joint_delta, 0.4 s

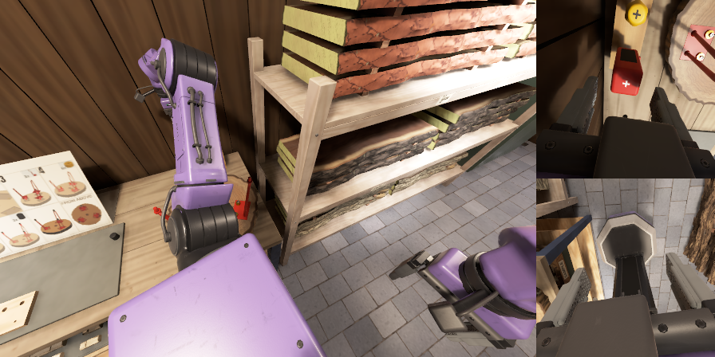R joints 139 27 66 119 104 87 -129, 356 -44 277, 0 0 -100, 0 -100 0, 94. L joints 152 43 -89 65 54 -88 -85, 129 792 263, 0 0 -100, -22 -98 0, 66. Torso joints 792. Base. Head 58 49. Camera 91 67 665, 35 56 -75, 85 -53 0

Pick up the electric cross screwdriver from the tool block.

L480525524528487568461494
